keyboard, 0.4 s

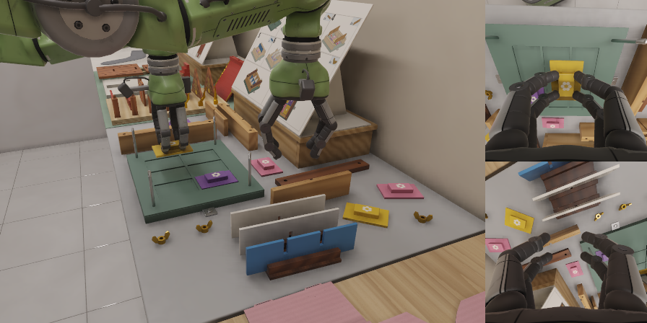R 87 271 588, -1 100 0, -100 -1 -3, 47, tips 18 -32 146, 18 32 146, -18 32 146, -18 -32 146. L -153 323 731, 0 100 1, -37 -1 93, 21, tips 18 18 146, 18 -18 146, -18 -18 146, -18 19 146. Base. Camera 407, 0 45 89, 100 1 0

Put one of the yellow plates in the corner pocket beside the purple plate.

L> d14 f16 s67 x15
